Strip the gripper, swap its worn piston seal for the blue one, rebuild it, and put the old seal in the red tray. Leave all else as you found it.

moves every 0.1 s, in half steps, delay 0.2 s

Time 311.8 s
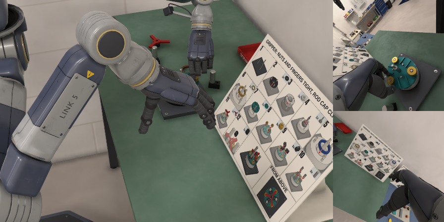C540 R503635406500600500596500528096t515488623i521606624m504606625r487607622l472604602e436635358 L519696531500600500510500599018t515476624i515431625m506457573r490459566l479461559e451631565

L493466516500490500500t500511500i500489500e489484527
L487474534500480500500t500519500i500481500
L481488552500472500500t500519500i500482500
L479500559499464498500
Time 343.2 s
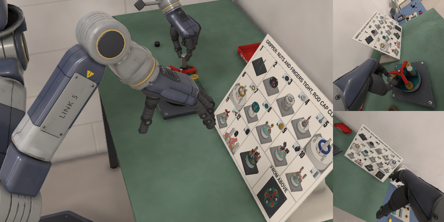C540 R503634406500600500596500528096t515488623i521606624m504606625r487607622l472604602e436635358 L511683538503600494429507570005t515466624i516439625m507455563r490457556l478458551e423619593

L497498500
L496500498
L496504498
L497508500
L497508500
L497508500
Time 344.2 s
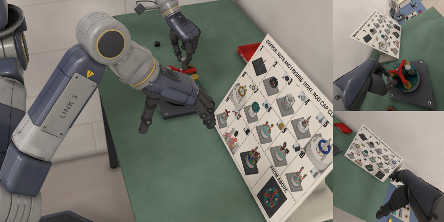C540 R503634406500600500596500528096t515488623i521606624m504606625r487607622l472604602e436635358 L511686538503600493429507570005t515466624i516439625m507455563r490457556l478458551e423621593

hold
Lt501492498i501509497
Lt500498500i500502500
Lt500501500i500499500
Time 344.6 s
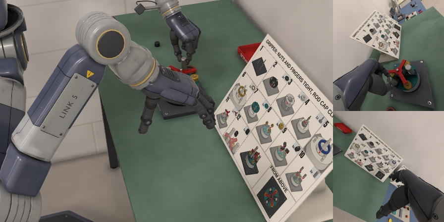C540 R503635406500600500596500528096t515488623i521606624m504606625r487607622l472604602e436635358 L511686538503600494429507570005t516466624i515439625m507455563r490457556l478458551e423622593

Lt500502500i500497500
Lt500503500i500497500
Lt500506500i500495500m500500501r500501501l500500501
Lm500502504r500502504l500501504
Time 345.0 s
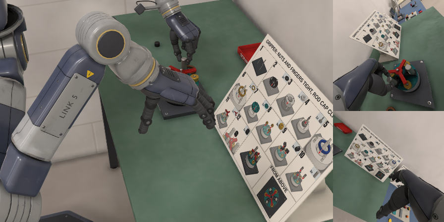C540 R503635406500600500596500528096t515488623i521606624m504606625r487607622l472604602e436635358 L511686538503600494429507570007t515468624i515437626m507455563r490457556l478458551e423622593

Li500498500m500503506r500501503l500501503
Lm499502508r500502506l501502505
Lm499500506r500500504l500500503
Lr500500504l500500503
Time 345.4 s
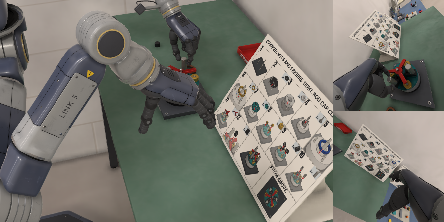C540 R503634406500600500596500528096t515488623i521606624m504606625r487607622l472604602e436635358 L511686538503600494429507570014t515473624i515432626m507457567r490458559l478459554e423622593

Lm500500502r500500502l500500502
Lm500500502r500500502
Lr500500502
Lm500499502r500500502l501500501
L497496500
L497486500r500501501
L498474501l500501501
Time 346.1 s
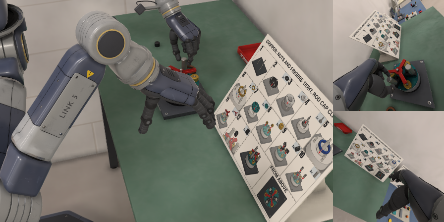C540 R503634406500600500596500528096t515488623i521606624m504606625r487607622l472604602e436635358 L511686538503600494429507570014t515474624i515432626m506457574r490459565l478460558e423622593

L498468501
L489470506500498500500t500501500i500499500
L465480526e464484519
L441496548501496502500e439490527
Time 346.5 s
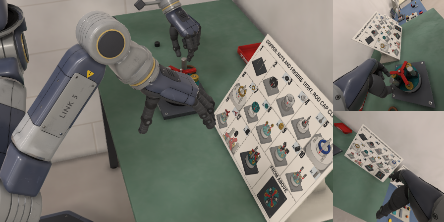C540 R503634406500600500596500528096t515488623i521606624m504606625r487607622l472604602e436635358 L511681538503600494429507570015t515474624i515432626m506456574r490460566l479461560e423619593

L426518561503496500500e424502527
L420534566503496500500
L418538567501496502500
L420540566503496503500e411522508
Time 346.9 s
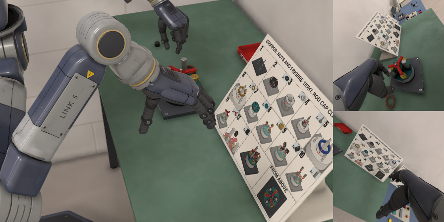C540 R503635406500600500596500528096t515488623i521606624m504606625r487607622l472604602e436635358 L500681547503600495427506568016t515475624i516431626m506456574r490460566l478461560e411617598

L423542566504496502500e414516503
L427538563503496500500e419518496
L437532552501496502500e432516493
L452522537
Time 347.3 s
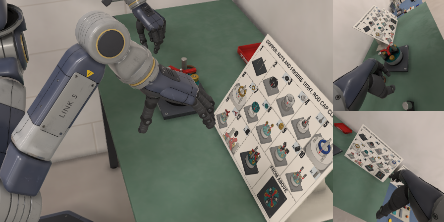C540 R503634406500600500596500528096t515488623i521606624m504606625r487607622l472604602e436635358 L483690562502600497424504565016t515475624i516431626m506456574r490460566l478461560e391622600

L474512519501498502500
L491504508
hold
hold
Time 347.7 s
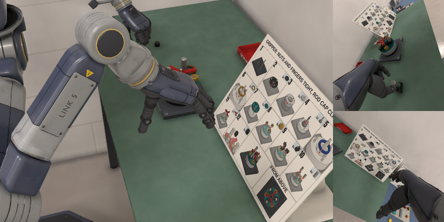C540 R503634406500600500596500528096t515488623i521606624m504606625r487607622l472604602e437635358 L473695570502600498423503564016t515475624i516431626m506456574r490460566l478461560e379625599

hold
hold
hold
hold
hold
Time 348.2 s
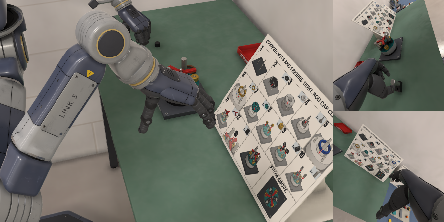C540 R503634406500600500596500528096t515488623i521606624m504606625r487607622l472604602e437635358 L472695571502600498423503563016t515475624i516431626m506456574r490460566l478461560e379625599

hold
L499510498500504500500
L500520500500506500500
L498524501
L497520500
L497516500
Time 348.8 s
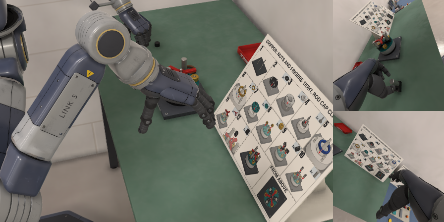C540 R503634406500600500596500528096t515488623i521606624m504606625r487607622l472604602e437635358 L473698571502600498424503565016t515475624i516431626m506456574r490460566l478461560e380627599

L497512500
hold
hold
Lt500496500i500505500
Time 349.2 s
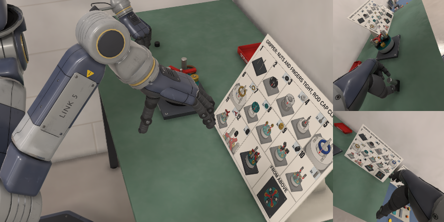C540 R503634406500600500596500528096t515488623i521606624m504606625r487607622l472604602e436635358 L472702571502600498424503565016t515475624i516431626m506456574r490460566l478461560e380629598

Lt500495500i500506500
Lt500495500i500506500
Lt500496500i500506500
Lt500496500i500506500
Lt500496500i500503500
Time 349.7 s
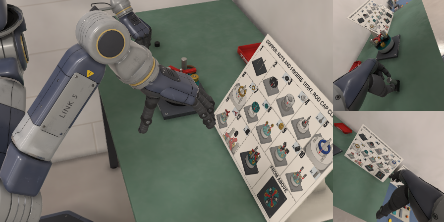C540 R503634406500600500596500528096t515488623i521606624m504606625r487607622l472604602e437635358 L472702571502600498424503565009t515470624i516436626m506456574r490460566l478461560e380629598

Lt500499500i501504499
L498500501t500494498i501508497m500500499r500500499l501500499
Lt501490497i502513496m500500497r500500497l501500497
Lt501486495i502514495
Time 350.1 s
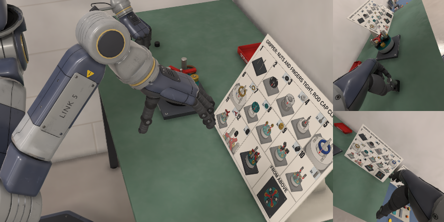C540 R503634406500600500596500528096t515488623i521606624m504606625r487607622l472604602e436635358 L473701571502600498424503565006t515468625i515439626m506456575r490460566l478461560e380629598

Lt501487496m500500497r500500497l501500497
Lt501486496m500500497r500500497l501500497
Lm500500497r500500497
Lm500500497r500500497l500500498
